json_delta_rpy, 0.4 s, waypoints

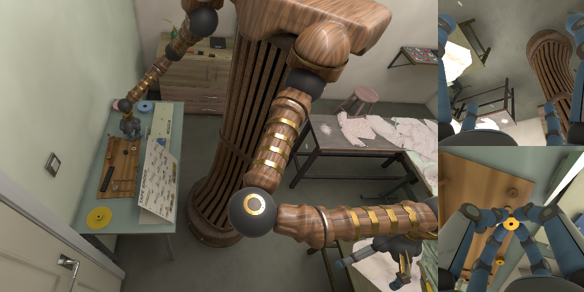R 352 -564 78, 1 -1 -100, -41 91 -1, 19, tips 0 -18 178, 19 0 178, 0 20 178, -19 0 178. L 218 689 602, 0 0 -100, 94 -34 0, 195, tips 0 110 179, 110 0 179, 0 -110 179, -110 0 179. Base. Camera 734 451 1339, -48 -38 -79, -71 70 10

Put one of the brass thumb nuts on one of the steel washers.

{"right": {"position": {"x": -81.8, "y": 57.6, "z": 6.2}, "rotation": {"roll": 0.4, "pitch": 0.4, "yaw": 25.8}, "grip": 0.02, "thumb": {"thumb_x": 0.0, "thumb_y": 8.6, "thumb_z": -4.9}, "index": {"index_x": -13.8, "index_y": 0.2, "index_z": -7.9}, "middle": {"middle_x": -0.3, "middle_y": -13.8, "middle_z": -7.3}, "ring": {"ring_x": 13.7, "ring_y": -0.3, "ring_z": -7.2}}, "left": {"position": {"x": 0.2, "y": 0.5, "z": -0.2}}, "base": {"forward": -0.1, "left": 0.2, "turn_left": 0.0}}
